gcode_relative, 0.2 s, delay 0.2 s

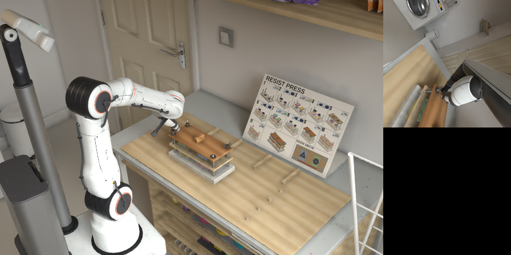R 495 295 155, 50 11 -86, -7 99 9, 0, tips 22 56 177, 24 77 178, 9 63 92, -14 61 81, -31 58 74. Base. Camera -289 -1033 1185, 45 69 -56, 82 -58 -5

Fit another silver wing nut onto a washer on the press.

G91 G1 X-0.8 Y-0.5 Z-2.4 A0.0 B0.0 C0.0 S0.1
